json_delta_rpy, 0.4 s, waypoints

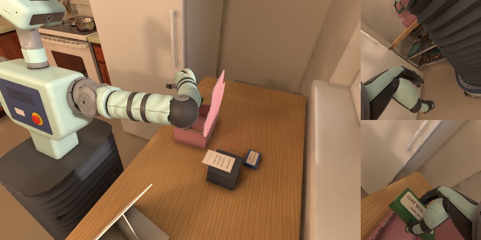R 447 -410 939, 10 1 -99, 99 2 10, 51, tips 13 5 105, 17 68 105, 4 69 105. L 179 312 740, -1 0 -100, -64 76 0, 44, tips 13 -11 104, 18 -68 105, 4 -67 105. Base. Camera -335 -736 1497, 69 35 -63, 43 -90 -2

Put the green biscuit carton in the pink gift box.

{"right": {"position": {"x": 12.7, "y": -49.4, "z": -50.0}, "rotation": {"roll": -0.1, "pitch": -0.1, "yaw": -1.4}, "grip": 0.45, "thumb": {"thumb_x": 1.0, "thumb_y": 19.3, "thumb_z": -1.9}, "index": {"index_x": -0.4, "index_y": -12.6, "index_z": -1.9}, "middle": {"middle_x": 0.1, "middle_y": -6.4, "middle_z": -1.0}}, "left": {"position": {"x": 0.0, "y": 0.2, "z": 0.8}, "rotation": {"roll": -0.3, "pitch": -0.2, "yaw": 0.0}, "grip": 0.54, "thumb": {"thumb_x": 0.0, "thumb_y": 0.1, "thumb_z": 0.0}, "index": {"index_x": 0.0, "index_y": -0.4, "index_z": 0.0}, "middle": {"middle_x": 0.0, "middle_y": 0.8, "middle_z": -0.1}}, "base": {"forward": -0.2, "left": 0.0, "turn_left": 0.0}}
